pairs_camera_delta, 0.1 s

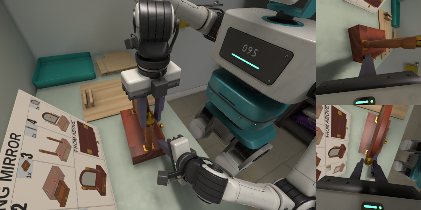R -22 42 429, -6 71 70, 87 -31 39, 36. L 15 146 551, -38 -9 92, -21 -96 -18, 0. Base. Camera 1367, 6 -71 -70

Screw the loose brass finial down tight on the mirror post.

R: position x=+2 y=+0 z=+2 rotation rx=+1.5 ry=-19.6 rz=-19.2 | L: position x=-1 y=+8 z=+8 rotation rx=-1.0 ry=+0.5 rz=-0.7 | base forward=+0 left=+0 turn_left=+0.0
